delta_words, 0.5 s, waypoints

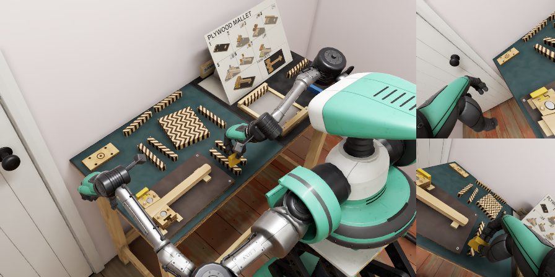R 84 991 811, 0 100 -1, -68 1 73, 9, tips 16 32 124, 23 57 125, 7 56 126, -10 42 56, -22 42 51. L -302 962 620, -2 100 -2, 76 1 -64, 65, tips 15 -7 124, 24 -87 125, 6 -87 125, -10 -40 66, -22 -39 60. Base. Camera 1116, 0 75 66, 100 0 0

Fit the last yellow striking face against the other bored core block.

R right 0 cw 1 close 9t501514496i499494498m498493497r500500500l500500500 L right 0 close 1t500500500i500501500m500501500r500500500l500500500 B484613499
